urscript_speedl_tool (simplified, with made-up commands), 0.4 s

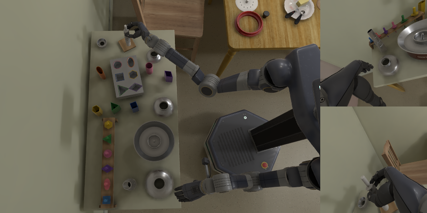R -161 1308 746, -89 44 9, 10 0 99, 23, tips 15 27 124, 23 65 125, 6 65 125, -10 40 57, -21 40 52. L 142 1339 -40, 0 100 0, 95 0 31, 96, tips 15 12 123, 21 -106 124, 4 -106 125, -13 -107 122, -28 -104 102. Base. Camera 1499, 1 97 25, 100 -1 0

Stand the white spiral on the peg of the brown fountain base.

right: speedl(in_tool([0.122, -0.107, -0.107, 0.23, 0.00, -0.12]), a=5)
right: rq_move(235)
right: set_thumb([0.000, 0.000, 0.000])
right: set_index([0.000, 0.000, 0.000])
right: set_middle([0.000, 0.000, 0.000])
right: set_ring([-0.002, 0.002, -0.001])
right: set_little([-0.001, 0.003, -0.003])
left: speedl(in_tool([0.000, 0.000, 0.000, 0.00, 0.00, 0.00]), a=5)
left: rq_move(0)
left: set_thumb([0.000, 0.000, 0.000])
left: set_index([0.000, 0.000, 0.000])
left: set_middle([0.000, 0.000, 0.000])
left: set_ring([0.000, 0.000, 0.000])
left: set_little([0.000, 0.000, 0.000])
set_base([0.000, 0.000, 0.000])
